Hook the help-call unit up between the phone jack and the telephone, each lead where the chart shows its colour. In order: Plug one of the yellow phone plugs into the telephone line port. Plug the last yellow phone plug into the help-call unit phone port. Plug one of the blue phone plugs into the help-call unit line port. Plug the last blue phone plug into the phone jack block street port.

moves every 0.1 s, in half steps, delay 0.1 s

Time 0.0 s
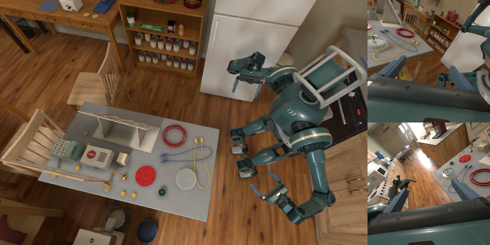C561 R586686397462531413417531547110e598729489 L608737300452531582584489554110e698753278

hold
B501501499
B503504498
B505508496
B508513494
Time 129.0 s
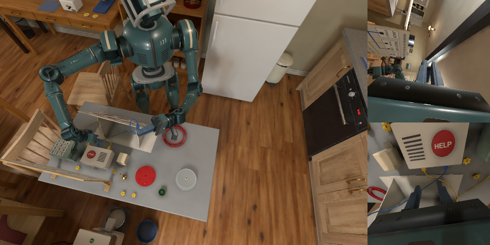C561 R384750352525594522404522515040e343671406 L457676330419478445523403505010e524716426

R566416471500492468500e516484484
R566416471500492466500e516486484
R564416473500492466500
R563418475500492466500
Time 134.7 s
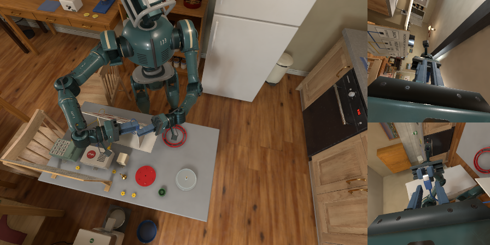C561 R456673341589523540478597493032e371667384 L457676330419478445523403505010e524716426

R506504503
hold
R502500500
hold
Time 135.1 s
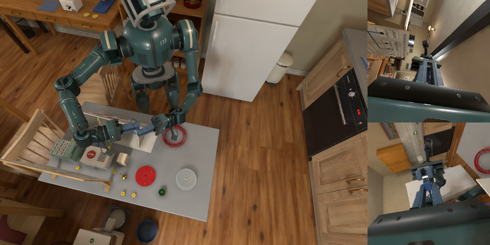C561 R457674341589523540478597493015e371667384 L457676330419478445523403505010e524716426

hold
L500500500500500500515
hold
R500500500
hold
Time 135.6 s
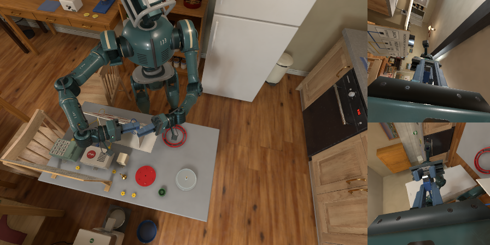C561 R457674341589523540478597493015e371667384 L457676330419478445523403505025e524716426

L506500503
L517504512
R494506501500500504500 L532510520498500498514
R483516504497500510500 L543516529498500496500
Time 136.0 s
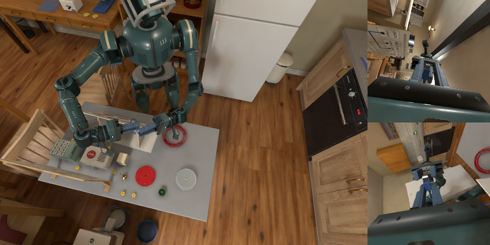C561 R457674341589523540478597493015e371667384 L459676332419478445523403505026e526717427

R469530506494500517500 L547520530497502492500
R453544509491500523500 L543526527496502485500
R442556511491500529500 L536532520495502477500
R436562513490500533500e463484524 L529538513491502471500
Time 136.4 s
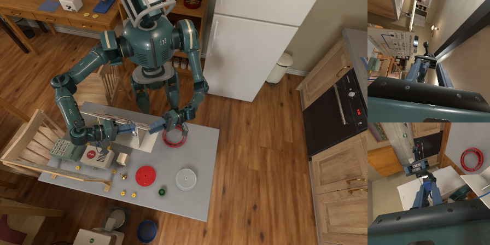C561 R449682343584538538464593488015e367666387 L469681338417484446514401508039e535720432

R432562512488502537500 L527540509490502467500
R432562512488502537500 L525540509490502465500
R432564512488500535500 L525540509492502465500
R430564512490500535500 L525542509492502465500
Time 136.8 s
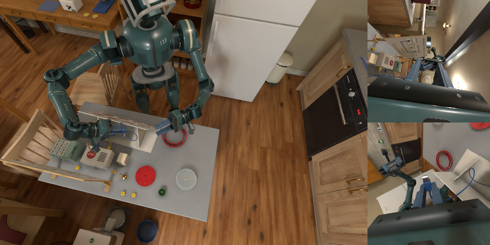C561 R435696345572562532441578481015e358663392 L475690340415502448489402515039e543718435

R432562510490500535500 L525540509490502465500
R432562510488502537500 L527540509490502465500
R440562511490504535500 L527540507492502467500
R450566510492508533500 L527542507492502465500
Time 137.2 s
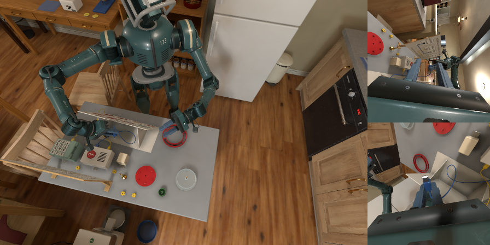C561 R420709348553581525422558476015e352663397 L481699342417521448464409521039e550715436

R465572506492512531500e491498509 L527540507490502465500e521490509
R477578505494516532500 L529540509490502465500
R485580504494518532500 L529540507492502465500
R487582505495520530500 L529540507492502467500
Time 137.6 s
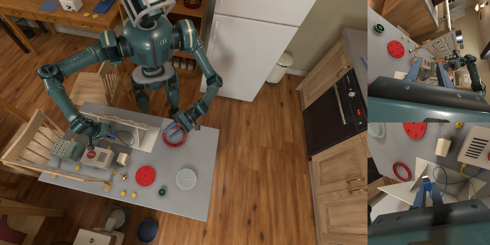C561 R413726349533593517408536483015e350663399 L487708344424538447442424528039e555712438

R491582505497522528500 L529540507490502467500
R495580507499522528500 L529540507490502465500
R505576511503522527500 L529538507490502465500
R516576514508524521500e547510463 L531538508492502465500
